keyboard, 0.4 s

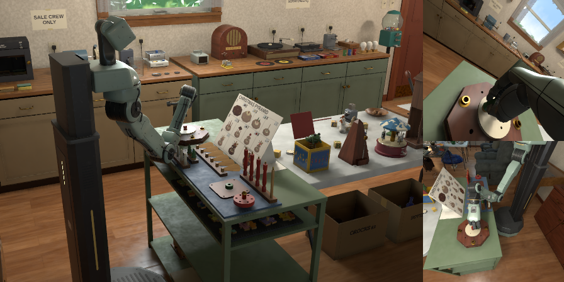R -168 887 2400, -3 99 11, -26 -11 96, 5, tips 18 42 148, 31 67 150, 8 66 149, -13 50 69. Base. Camera 1772, 0 38 92, 100 -1 0

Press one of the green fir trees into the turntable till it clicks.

> a2 f8 s4 i3 l3 x5 thumb 1 4 -1 index -1 -2 -1 middle -1 -2 -1 ring 0 2 -2
